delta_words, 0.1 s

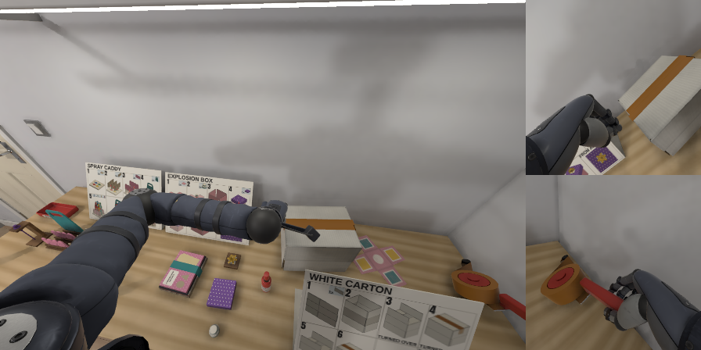R 750 615 108, -3 97 22, 97 -2 24, 18, tips 16 33 124, 24 70 127, 4 60 125, -12 54 121, -27 58 109. L 52 486 344, 4 99 15, -27 16 -95, 0, tips 14 -49 121, 22 -47 124, 5 -50 125, -13 -51 122, -28 -53 110. Base. Camera 1567, 0 63 78, 100 0 0

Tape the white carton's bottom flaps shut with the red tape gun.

R right 1 down 28 near 10 tipnear 2 tipleft 1 close 14t500513496i497482495m500500500r500500500l500501500 L right 0t506473484i497516491m500509495r500500500l500500500 B500500500
